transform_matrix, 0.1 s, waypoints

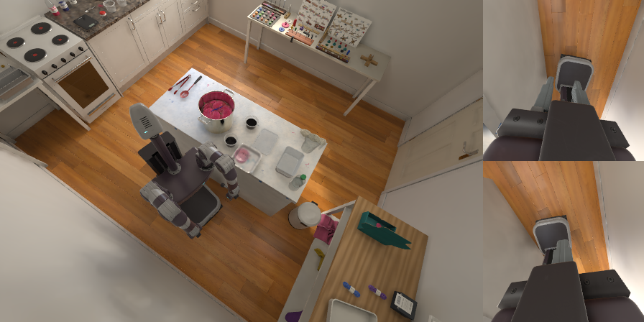R 341 -173 129, 0 0 -100, 1 -100 0, 0. L 338 178 132, 1 0 -100, 1 -100 0, 38. Base. Camera 558 -117 1635, -23 34 -91, 72 69 8
right matrix: 1.000 0.010 0.003 0.341 0.010 -1.000 0.003 -0.173 0.003 -0.003 -1.000 0.129; gripper: 0.000
left matrix: 1.000 0.007 0.005 0.338 0.007 -1.000 -0.002 0.178 0.005 0.002 -1.000 0.132; gripper: 0.038
base: 0.000 0.000 0.000

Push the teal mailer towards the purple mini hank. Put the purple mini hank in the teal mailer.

right matrix: 1.000 0.010 0.004 0.341 0.010 -1.000 0.000 -0.173 0.004 0.000 -1.000 0.129
left matrix: 1.000 0.007 0.005 0.338 0.007 -1.000 -0.005 0.178 0.005 0.005 -1.000 0.132
base: 0.062 0.012 0.020
